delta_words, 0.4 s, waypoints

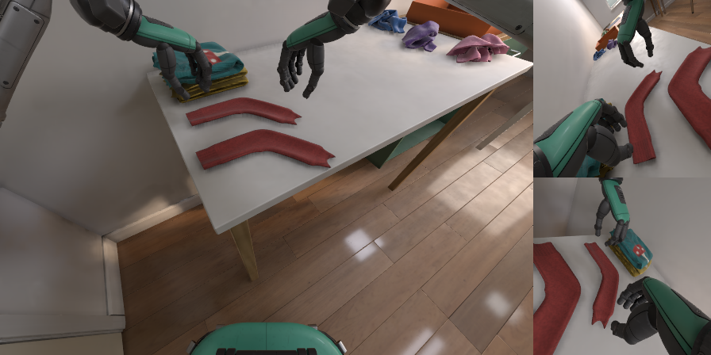R 66 213 397, -1 100 1, -78 -1 62, 30, tips 15 25 124, 21 69 125, 4 69 125, -12 70 122, -28 72 109. L -156 218 400, 4 100 5, -76 7 -65, 30, tips 15 -24 125, 21 -69 125, 4 -69 125, -12 -70 121, -28 -72 109. Base. Head 0 32. Camera 1088, 0 80 60, 100 0 0

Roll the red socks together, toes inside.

R left 16 down 13 away 1 tipnear 1 ccw 8 tipright 1 open 1t500500500i500500500m500500500r500500500l500500500 L left 6 down 10 near 1 tipnear 3 cw 5 tipleft 2 open 1t500500500i500500500m500500500r500500500l500500500 B500500500
